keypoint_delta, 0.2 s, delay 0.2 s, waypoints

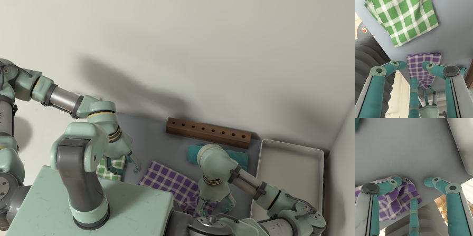R 119 1189 655, 7 100 -3, 17 -4 -98, 56, tips 0 -37 146, 29 17 146, -32 19 146. L -147 1103 742, 23 97 -6, 6 4 100, 39, tips 0 28 147, 24 -14 147, -24 -14 146. Camera 1205, 0 76 65, 100 0 0

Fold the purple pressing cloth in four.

R501488499498500514503499485t500494500i507504501m494503500 L501500500499499495500500504t500499500i500500500m500499500
